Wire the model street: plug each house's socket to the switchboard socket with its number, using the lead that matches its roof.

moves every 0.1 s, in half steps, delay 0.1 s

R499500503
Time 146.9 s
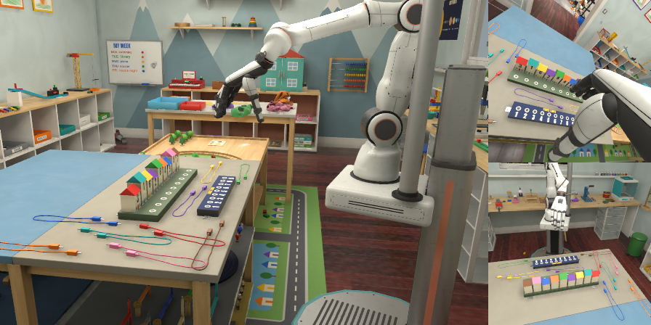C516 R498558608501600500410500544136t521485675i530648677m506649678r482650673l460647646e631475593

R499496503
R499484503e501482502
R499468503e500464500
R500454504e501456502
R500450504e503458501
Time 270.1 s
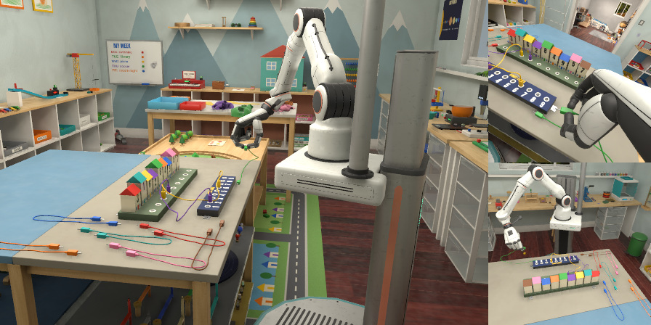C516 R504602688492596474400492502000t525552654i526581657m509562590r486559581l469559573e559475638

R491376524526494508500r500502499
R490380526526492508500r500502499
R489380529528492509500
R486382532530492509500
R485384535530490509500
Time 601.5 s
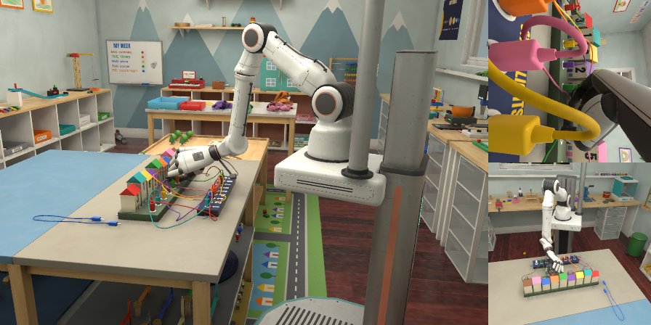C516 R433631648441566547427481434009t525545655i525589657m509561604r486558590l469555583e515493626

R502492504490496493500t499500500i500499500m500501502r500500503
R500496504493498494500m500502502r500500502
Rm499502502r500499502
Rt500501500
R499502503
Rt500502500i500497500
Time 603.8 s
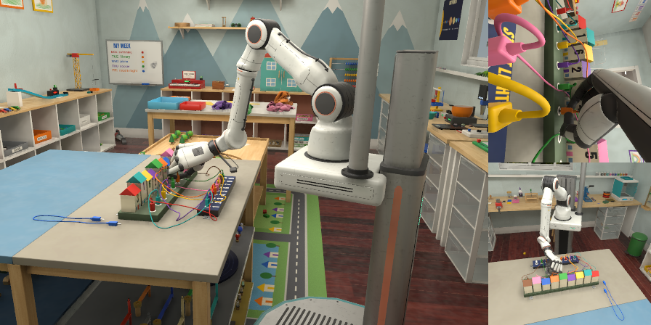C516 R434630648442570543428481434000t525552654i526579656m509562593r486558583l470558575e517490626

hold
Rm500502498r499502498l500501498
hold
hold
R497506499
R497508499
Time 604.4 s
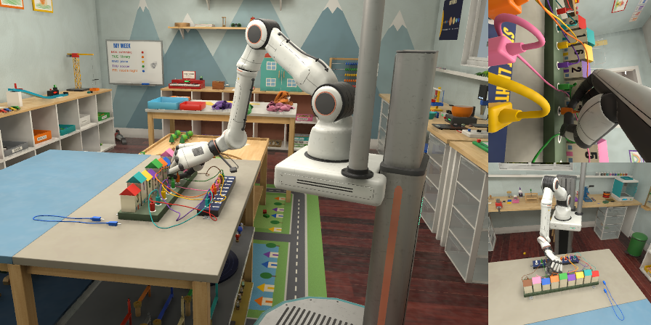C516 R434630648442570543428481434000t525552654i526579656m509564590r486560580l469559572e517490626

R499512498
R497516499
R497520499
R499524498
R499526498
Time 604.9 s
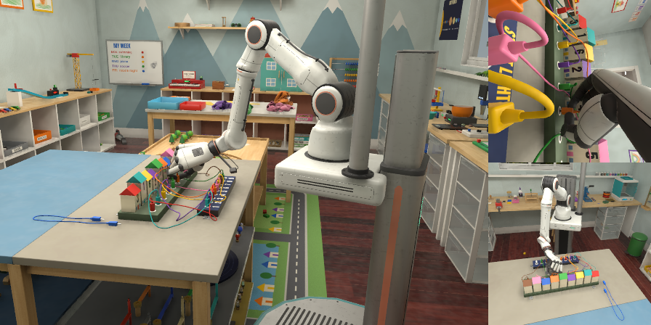C516 R434632648443570543428481434000t521553653i526580656m509564590r486560580l469559572e516492627

R499524498
R500520500
R500524500500498500500
hold
hold
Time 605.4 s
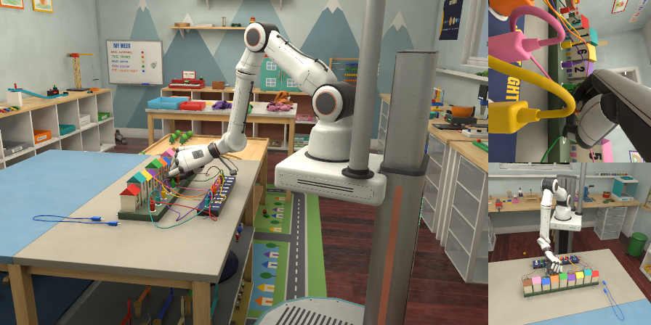C516 R434633648442570542428481433000t520553653i526579656m509564590r486560580l469559572e516493628

R500514500
R500512500
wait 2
R500506500
R500502500
R500502500
R500502500
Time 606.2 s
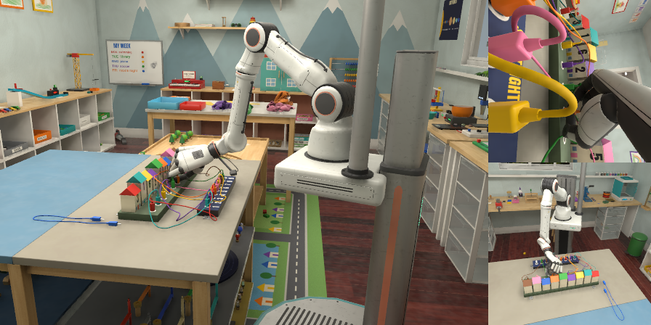C516 R434633648442570542428481433000t521553654i526579656m509564590r486560580l469559572e516493627

hold
hold
R500500500
hold
hold
R498498501
R498496501
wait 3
R500496500
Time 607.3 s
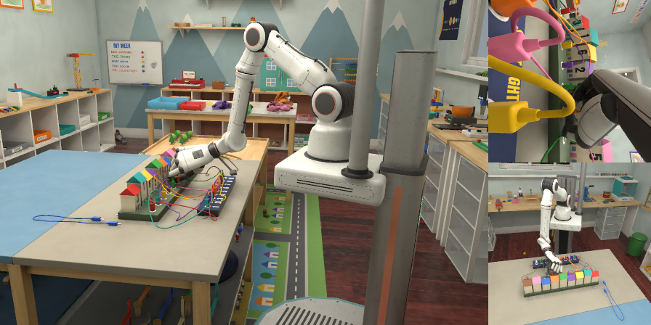C516 R434632648442570542428481433000t521552654i526579656m509564590r486560580l469559572e516493627

hold
R498496501t507530483i506473482m500500499r500501499
hold
hold
R499498503t507527485i505475484m500500501r500500501l500500501
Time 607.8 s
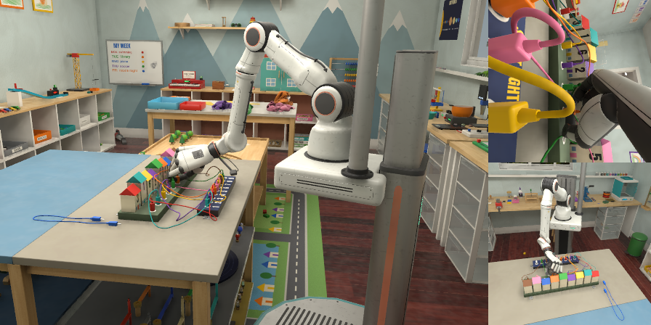C516 R434632647442570542428481433000t521552655i526579656m509564589r486561579l469559572e516492627

R499502503498498501500t505514492i502488492m500498507r500498506l500500504
Rt504499498i500503498m500501510r500497512l501497509
R498502501499502498500t503493500i499509500m500499514r500499508l501497510
R498500501t503493501i499510501r500499504
R502494499t502493501i499508501m499498507r500500503l501499504
R511472495498500501500t500497500i499502500m499500504
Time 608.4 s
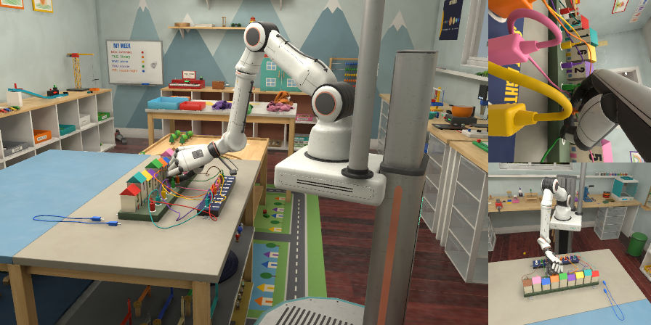C516 R434632647442570542428481433008t524546654i525588656m509562603r486558590l469556583e516492627

R519446489501498502500t499500500i500499500m499500504r500500503
R520420487511494504500t499501500m500500501r500499502
R517406488520488506500
R510406493535480509500m500500499
R505418498546472510500
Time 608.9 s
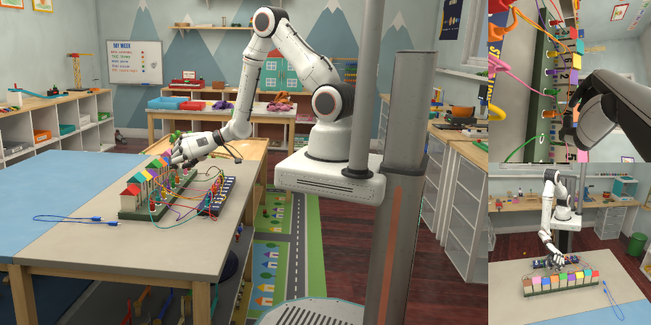C516 R438612644437562546433486427009t524545654i525589657m509561606r486557593l470555584e528475618

R502426499551470510500
R502428499551470510500
R500432500551470510500
R498436501551472510500
R498440501551472510500
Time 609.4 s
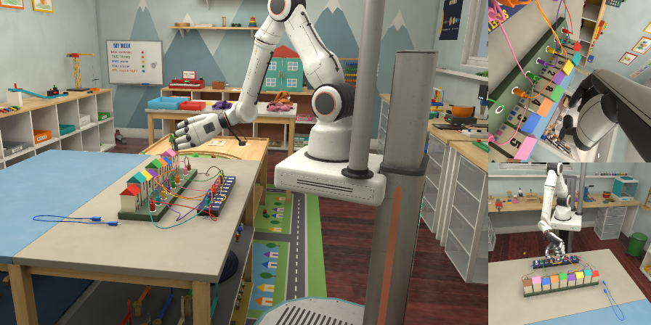C516 R438590643419532548456519412009t524545654i525589657m508561606r486557593l470555584e538466611

R497444499551472512500
R495450498551472512500
R490454493551472510500
R485462487551470510500
R479468483549468511500
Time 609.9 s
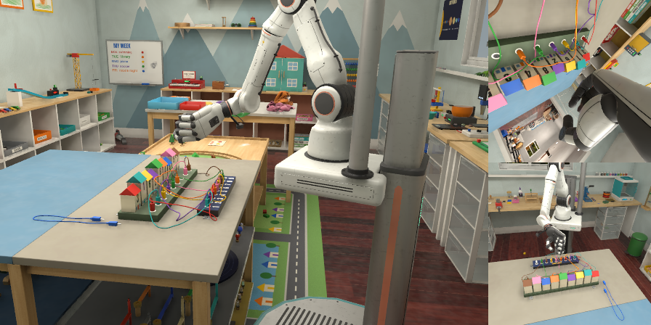C516 R436572639405500530476560424009t524545654i525589657m508561606r486557593l470555584e544461607

R476478480547468512500
R473484475547466512500
R469492470547466512500
R466496469545466513500
R465500465544464515500
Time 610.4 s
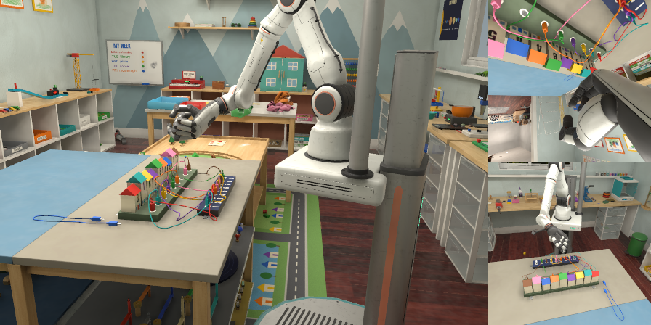C516 R429567631401484499487585449009t524545654i525589657m508561606r486557593l470555584e540463607

R464502463544462515500
R463502466544464515500
R463502466543464518500
R462504464541464519500
R461504467542464521500
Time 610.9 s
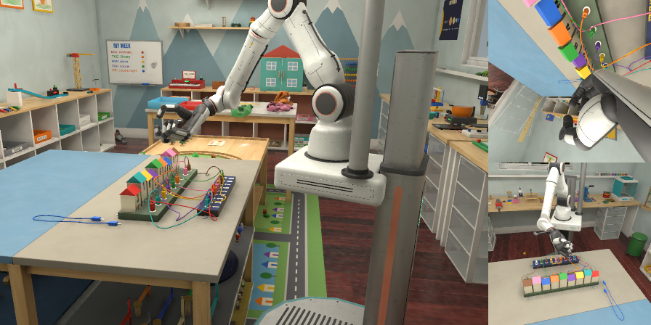C516 R420567618412478457484597483009t524545654i525589657m508561606r486557593l470555584e533468610

R461504467542464521500
R464502468541466523500
R463502466539466524500
R464502468539466524500
R462502469540466526500
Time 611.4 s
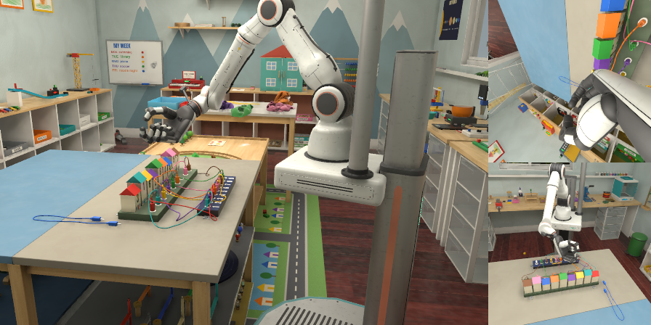C516 R411568606437485424463592512009t524545654i525589657m508561606r486557593l470555584e524474611

R462500469538466527500
R462500469539466529500
R464500468537466529500
R465502470537468529500
R464502468537468529500
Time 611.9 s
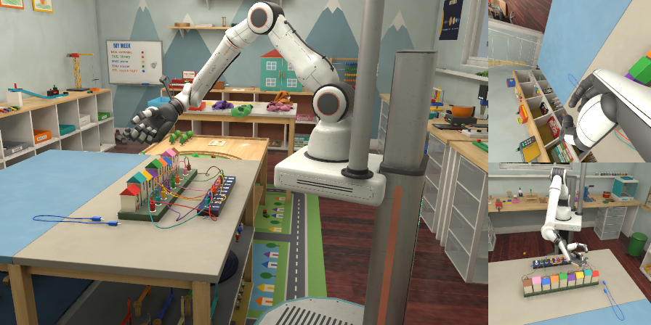C516 R403569596468504405434571525009t524545654i525589657m508561606r486557593l470555584e516480610

R464498468535468530500
R464498468536466532500
R462500469536466532500
R464500468534468533500
R464500468534468533500
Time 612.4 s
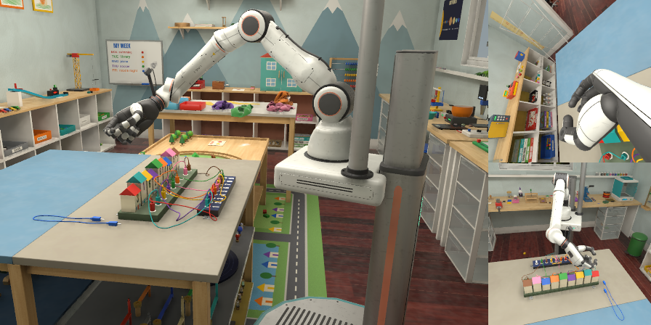C516 R395570586495532405410540519009t524545654i525589657m508561606r486557593l470555584e509486607

R466498467535466535500
R466500469532466534500
R466502469532468534500
R468506468532468534500
R472508471532466534500
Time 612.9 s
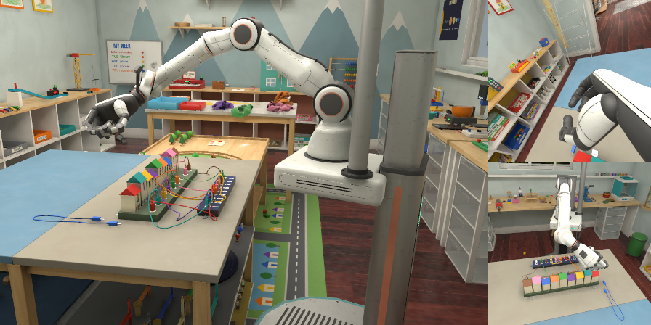C516 R387571578508562422400506494009t524545654i525589657m508561606r486557593l470555584e503492603

R473514473532464534500
R474520476532466534500
R477526477532464534500
R481532482532464532500
R486542484533462529500
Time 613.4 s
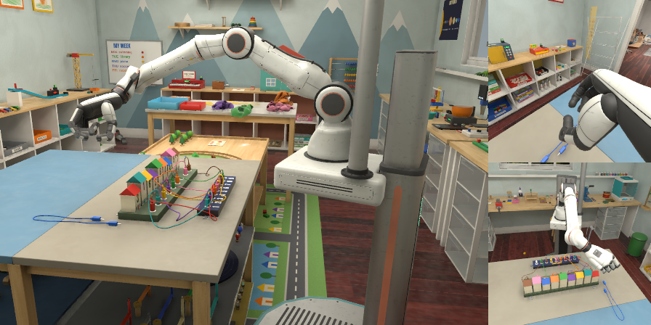C516 R380577572508585448411483458009t524545654i525589657m508561606r486557593l470555584e497500599

R489550490533462529500
R492558492532460527500
R497566497532458527500
R499570498531458526500
R499574498530456524500
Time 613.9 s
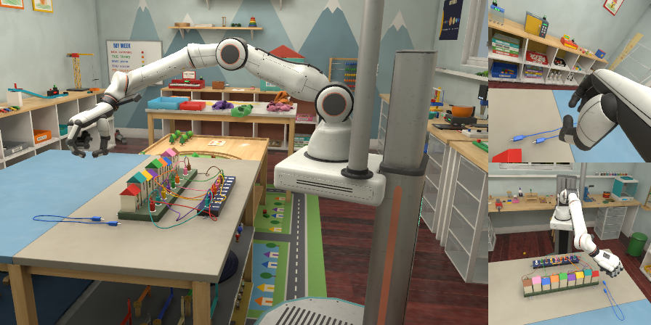C516 R378593570497598478439481423009t524545654i525589657m508561606r486557593l470555584e492508595

R499580498530454524500
R499586498529454522500
R500590500526456519500
R501598502523460516500
R500598500512476508500
